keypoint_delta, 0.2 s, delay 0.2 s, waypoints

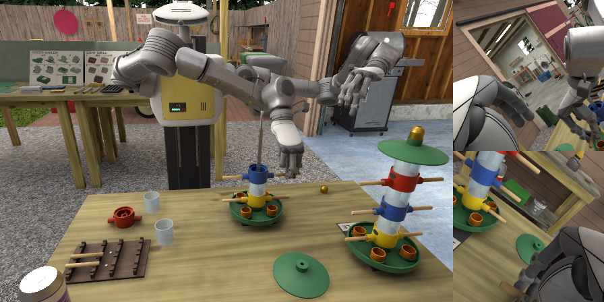R 185 371 684, 0 100 0, 12 0 -99, 3, tips 17 38 134, 26 57 136, 8 59 135, -12 47 60. L 355 201 771, -34 87 -37, 59 50 64, 66, tips 12 -10 134, 25 -92 136, 7 -92 135, -11 -44 72. Base. Camera 513, 1 41 91, 100 -1 0

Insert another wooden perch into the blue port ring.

R499501501500500495499500504t502519493i497489496m499491496r500499500 L500500499503502505498498499t500500500i500500500m500500500r500500498 B500500500
